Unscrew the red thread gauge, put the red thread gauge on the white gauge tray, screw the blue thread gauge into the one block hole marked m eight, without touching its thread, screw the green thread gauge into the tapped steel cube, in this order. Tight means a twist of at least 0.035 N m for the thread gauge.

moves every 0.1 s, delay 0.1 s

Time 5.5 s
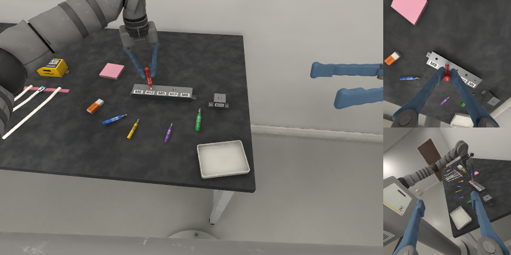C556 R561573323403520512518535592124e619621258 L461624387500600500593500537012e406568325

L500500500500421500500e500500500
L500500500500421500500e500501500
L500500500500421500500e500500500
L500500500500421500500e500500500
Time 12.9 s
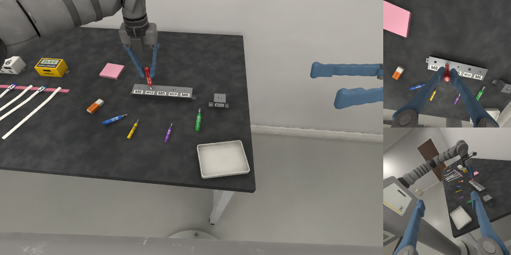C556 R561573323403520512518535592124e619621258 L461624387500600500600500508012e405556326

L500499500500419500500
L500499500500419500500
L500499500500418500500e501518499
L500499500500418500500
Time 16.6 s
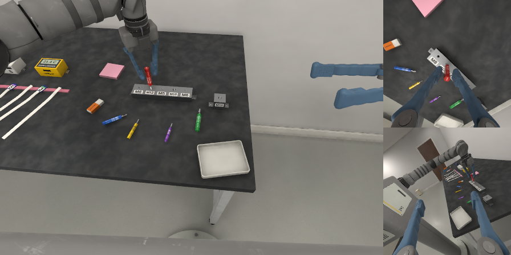C556 R561573323403520512518535592124e619621258 L461624387499600500592500540027e405557326

L500500500500581500500
L500499500499581500500
L500500500499581500500
L500499500500581500500
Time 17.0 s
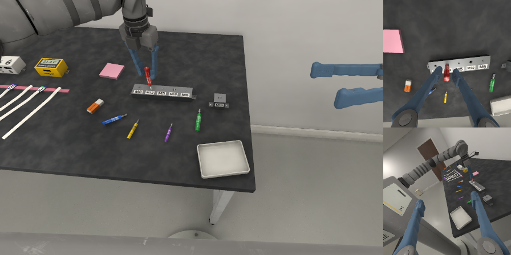C556 R561573323403520512518535592124e619621258 L461624387499600500588501453027e405553326

L500500500500582500500
L500500500500582500500
L500500500500581500500
L500500500499581500500
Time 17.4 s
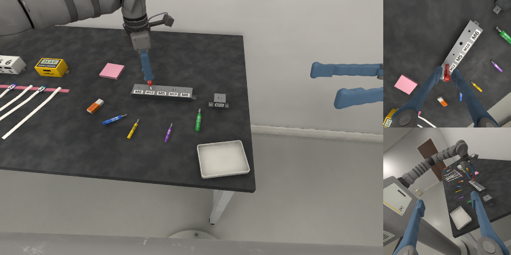C556 R561573323403520512518535592124e619621258 L461624387500600500518501402027e405549326

L500500500499581500500
L500500500500581500500
L500500500500581500500
L500499500500581500500
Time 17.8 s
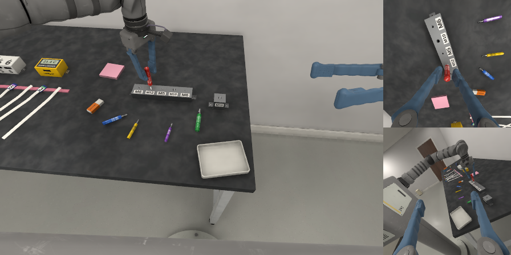C556 R561573323403520512518535592124e619621258 L461624387500600500435500424027e406546326

L500500500500577500473e502496500
L500500500500557500500
L500500500
hold
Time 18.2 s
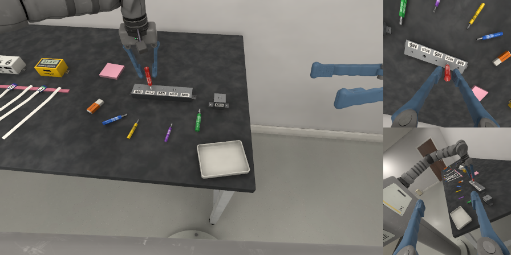C556 R561573323403520512518535592124e619621258 L461624387500600500400500497026e406544325

hold
hold
L500500500500496500500
L500500500500476500500
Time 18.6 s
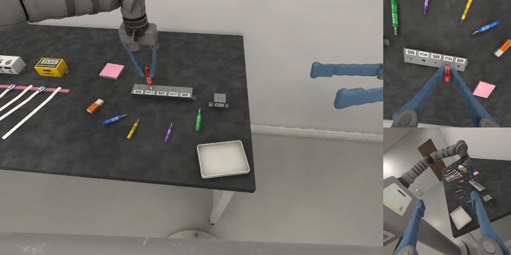C556 R561573323403520512518535592124e619621258 L461624387500600500400500509012e406544325

L500499500500451500500
L500499500500433500500
L500499500500424500500
L500499500500420500500
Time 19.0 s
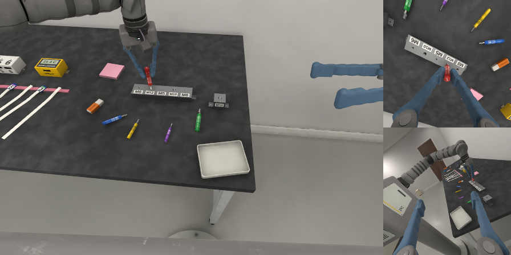C556 R561573323403520512518535592124e619621258 L461624387500600500405500468012e406545325

L500499500500419500500
L500499500500419499500
L500499500500419499500
L500499500500419499500e497513500
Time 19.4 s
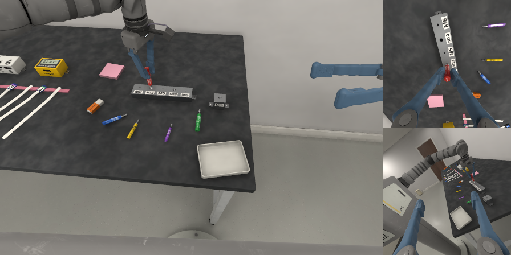C556 R561573323403520512518535592124e619621258 L461624387500600500464500407012e406547326

L500499500500419500500
L500499500500418500500
L500499500500418500500
L500499500500418500500
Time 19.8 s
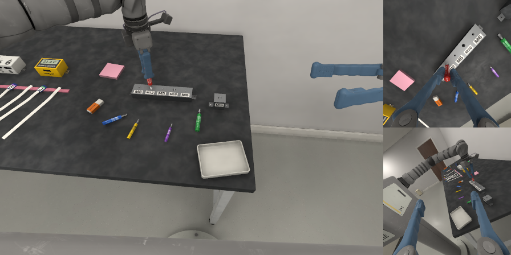C556 R561573323403520512518535592124e619621258 L461624387500600500550500414012e405551326

L500499500500419500500
L500499500500419500500
L500499500500419500500
L500499500500419500500
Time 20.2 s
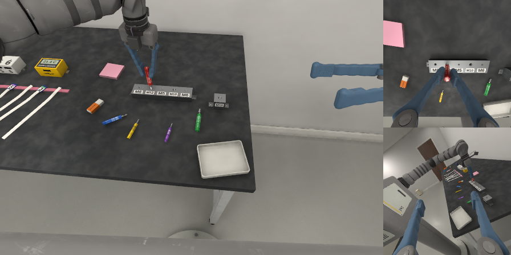C556 R561573323403520512518535592124e619621258 L461624387500600500599500486012e405554326

L500499500500419500500e499517499
L500499500500419500500
L500499500500419500500
L501499500500418500500
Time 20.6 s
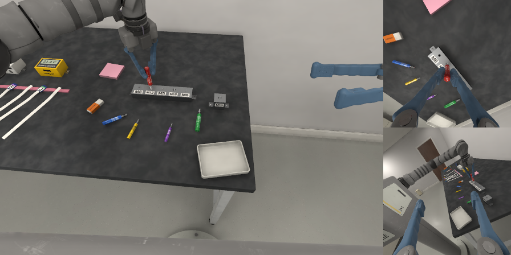C556 R561573323403520512518535592124e619621258 L461624387500600500573500568012e405559325

L501499500500418500500
L501499500500419500500
L501499500500419500500
L501499500500419500500
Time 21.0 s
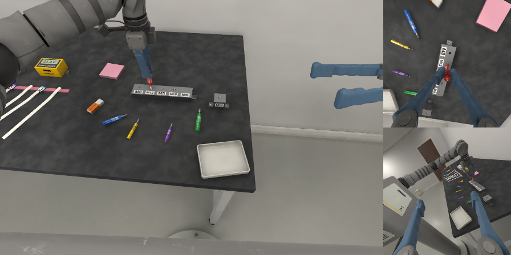C556 R561573323403520512518535592124e619621258 L461624387500600500492500600012e406564325

L500499500501420500500
L500499500501427500500
L500499500501434499500e504518498
L501499500500444499500e507524498
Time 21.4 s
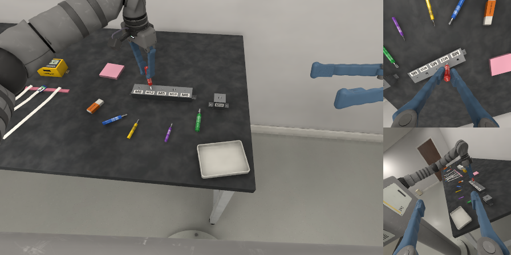C556 R561573323403520512518535592124e619621258 L461624387499600500418500557012e406569325

L501500500500461499500e507521498
Le506514499
hold
L500500500
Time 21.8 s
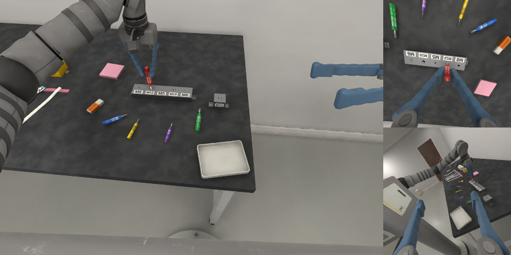C556 R561573323403520512518535592124e619621258 L461623387500600500401500511012e408575324

hold
hold
L500500500500500500515
hold
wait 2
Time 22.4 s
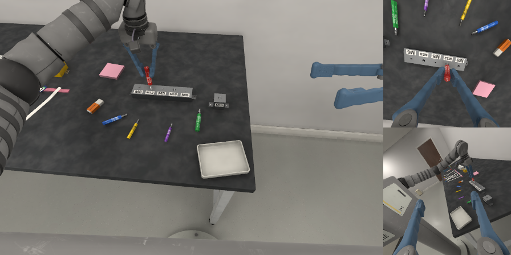C556 R561573323403520512518535592124e619621258 L461623387500600500400500509012e409575324

hold
hold
L500500500500506500500
L500500500500527500500
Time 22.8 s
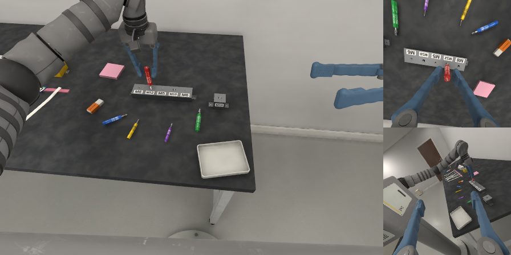C556 R561573323403520512518535592124e619621258 L461623387500600500400500509027e409575324

L500500500500551500500
L500500500500569500500e492477502
L500500500500577500500
L500499500500580500500
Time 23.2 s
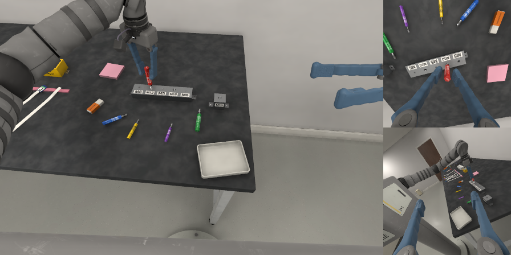C556 R561573323403520512518535592124e619621258 L461623387500600500419500559027e407572325

L500500500499580500500
L500500500500581500500
L500500500500581500500
L500500500500581499500
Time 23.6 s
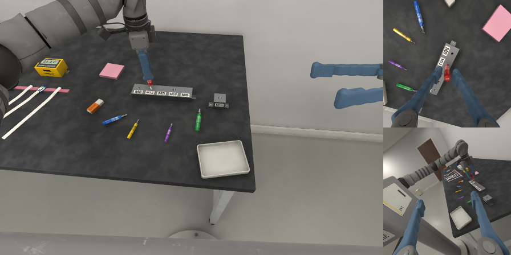C556 R561573323403520512518535592124e619621258 L461624387500600500495500600027e406565325

L500499500500581500500
L499499500500581500500
L499500500500581500500
L500500500500581500500
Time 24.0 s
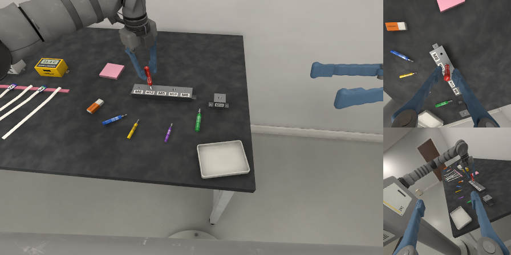C556 R561573323403520512518535592124e619621258 L461623387500600500575500566027e405559325

L500500500500581500500
L500500500500581500500e501489500
L500499500500581500500e501490500
L500500500500581500500
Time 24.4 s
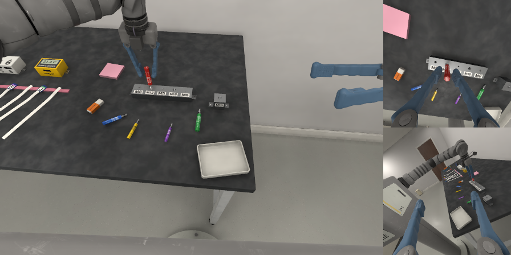C556 R561573323403520512518535592124e619621258 L461623387500600500598500483027e405554326

L500500500500581500500
L500500500500581500500
L500500500500581500500
L500500501500581500500
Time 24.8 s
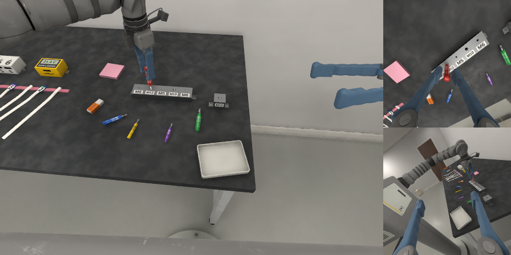C556 R561573323403520512518535592124e619621258 L461624387500600500548500412027e405551326

L500500500500581500500
L500500500500582500500
L500499500500582500500
L500500500500582500500
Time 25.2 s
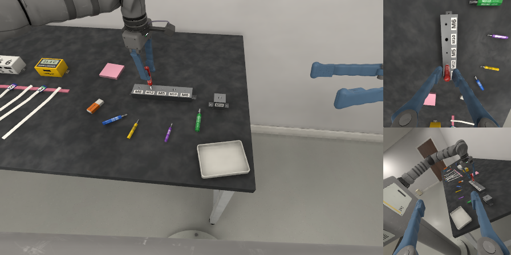C556 R561573323403520512518535592124e619621258 L461623387500600501461501408027e405547325

L500499500500581500500
L500500500500581500500
L500500500500575501473
L500500500500554501500
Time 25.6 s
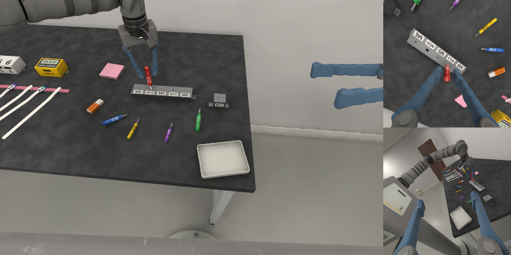C556 R561573323403520512518535592124e619621258 L461623387501600500404501473027e406544325

hold
L500500500499512500500
hold
hold
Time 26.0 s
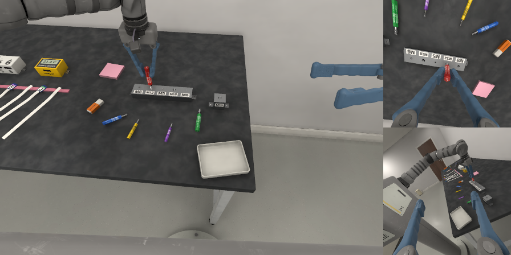C556 R561573323403520512518535592124e619621258 L461623387500600500400500509012e407543325

L500500500500495500500
L500500500500473500500e497506500
L500500500500449500500
L500499500500431500500
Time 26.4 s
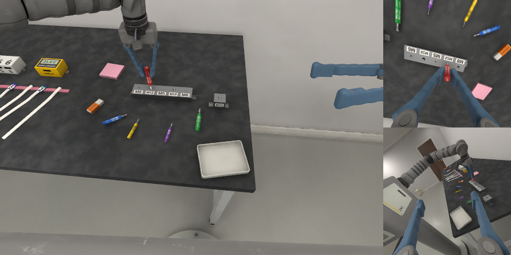C556 R561573323403520512518535592124e619621258 L461623387500600500400500495012e407543326

L500499500500423500500
L500499500500420500500
L500499500500419500500
L500499500500419500500
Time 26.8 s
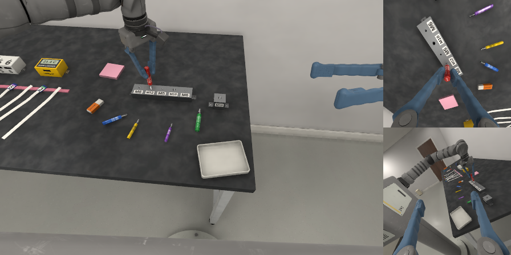C556 R561573323403520512518535592124e619621258 L461623387500600500437500422012e406546326

L500499500500419500500
L500499500500419500500
L500499500500419500500
L500499500500418500500e498513500
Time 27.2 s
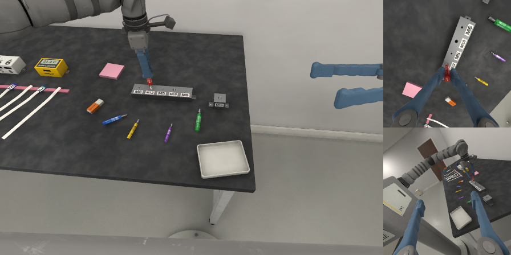C556 R561573323403520512518535592124e619621258 L461623387500600500521500402012e406548326

L500499500500418500500e498514500
L500499500500418500500e498514500
L500499500500419500500e499513500
L500499500500419500500
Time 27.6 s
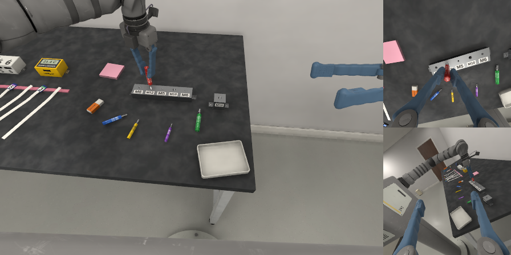C556 R561573323403520512518535592124e619621258 L461623387500600500590500456012e405552326

L500499500500419500500
L500499500500419500500
L500499500500419500500
L500499500500419500500
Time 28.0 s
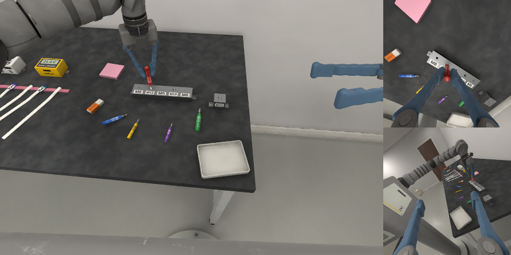C556 R561573323403520512518535592124e619621258 L461623387500600500590500543012e405556325

L500499500500419500500
L500499500500419500500
L501499500500418500500e502518499
L501499500500418500500e503519499
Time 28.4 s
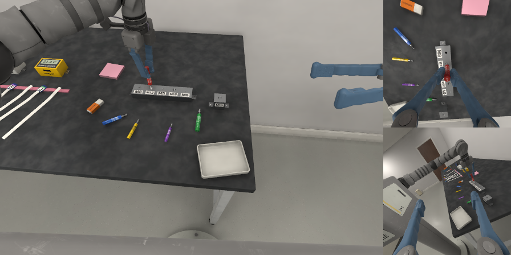C556 R561573323403520512518535592124e619621258 L461623387500600500523500597012e405561325

L501499500500419500500
L501499500500419499500
L501499500500421499500
L501499500500428499500
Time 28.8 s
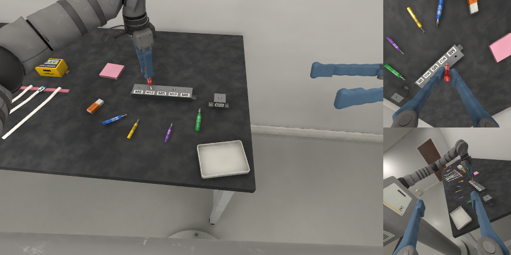C556 R561573323403520512518535592124e619621258 L461623387500600500438500579012e406566325

L501499500500436500500
L500499500500446500500e507521498
L500500500500463500500e507520498
L500500500500479499500
